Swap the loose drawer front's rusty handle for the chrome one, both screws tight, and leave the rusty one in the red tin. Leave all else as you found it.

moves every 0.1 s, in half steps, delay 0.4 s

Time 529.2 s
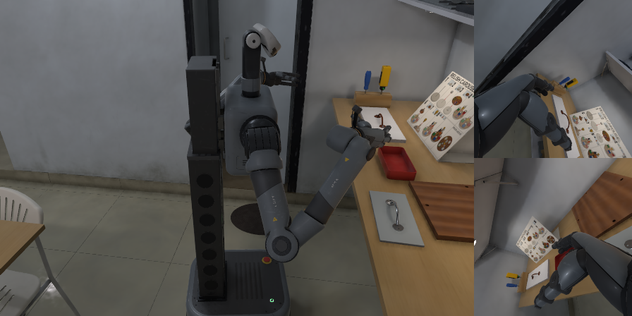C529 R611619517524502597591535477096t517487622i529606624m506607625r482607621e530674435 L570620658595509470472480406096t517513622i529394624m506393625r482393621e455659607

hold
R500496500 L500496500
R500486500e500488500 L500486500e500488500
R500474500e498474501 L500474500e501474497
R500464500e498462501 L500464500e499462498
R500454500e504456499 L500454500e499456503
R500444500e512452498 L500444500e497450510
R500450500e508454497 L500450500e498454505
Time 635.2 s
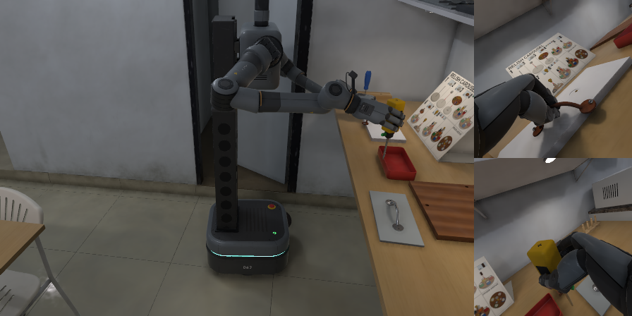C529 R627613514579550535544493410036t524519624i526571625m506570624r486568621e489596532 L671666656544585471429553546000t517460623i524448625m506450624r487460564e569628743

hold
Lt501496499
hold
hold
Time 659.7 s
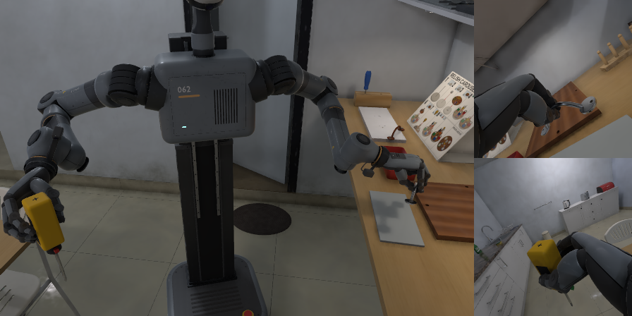C529 R401613387563550440434493425035t524519624i526571625m506570624r486568621e355601518 L631646463552585490417553518000t516462623i524451624m506450623r487459560e578604563

R499496504 L501500502 B450503452
B445503448
B440503446
B435504443
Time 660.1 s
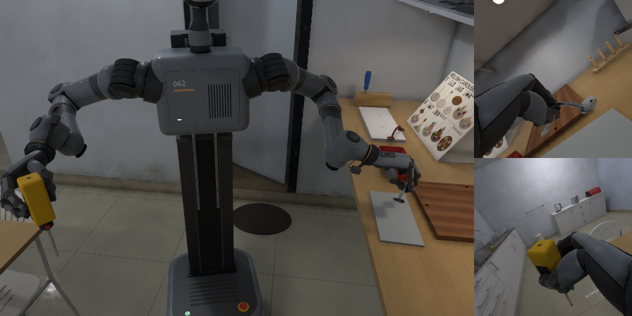C529 R385613411556550434427493432035t524519624i526571625m506570624r486568621e353600546 L622646463551585484419553526000t516462623i524451624m506450623r487459560e580605568

R502496506 L501500502 B432504439
B430505438
Rt500530492 Lt501494498 B430505438
B429505438
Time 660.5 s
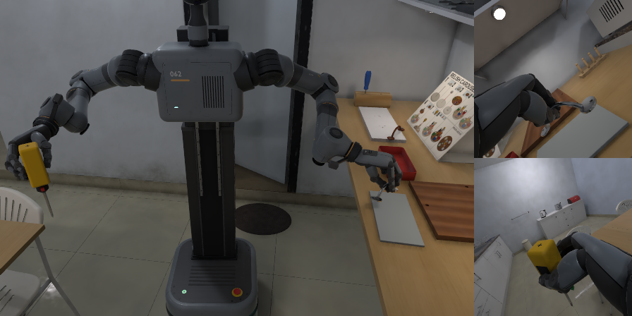C529 R365613453545550426417493445035t524519624i526571625m506570624r486568621e357600591 L608646465547585476425553539000t516462623i524451624m506450623r487459560e583605575

R502498499 B430505440
B431504441
B434504443
Lt501494499 B437504446
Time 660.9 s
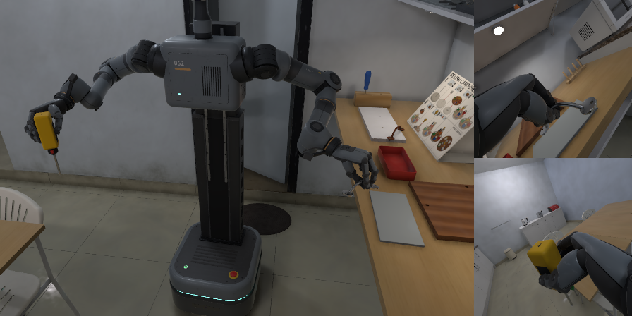C529 R352613500531550419408493460035t523519624i526571625m506570624r486568621e366600631 L593646470543585468432553551000t516462623i524451624m506450623r487459560e587605580

B441504448
B446503454
L502500499 B452503460
Lm500501500 B458502465
